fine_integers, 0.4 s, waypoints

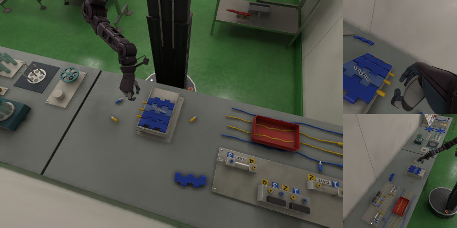R 494 22 91, 12 28 -95, 99 -5 11, 10, tips 14 23 90, 15 55 92, 5 36 62, -8 34 56, -18 33 50. Base. Camera 869 312 808, -42 -14 -90, -28 96 -2
49401,2207,9118,-21478,-20807,-4255,972,1438,2345,9041,1463,5506,9160,507,3647,6220,-800,3393,5579,-1794,3251,5020,0,0,0

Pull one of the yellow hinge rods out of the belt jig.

48930,4586,5215,-23089,-22000,-1429,989,1445,2358,9029,1453,5517,9164,505,3649,6233,-800,3393,5588,-1808,3257,4965,0,0,0
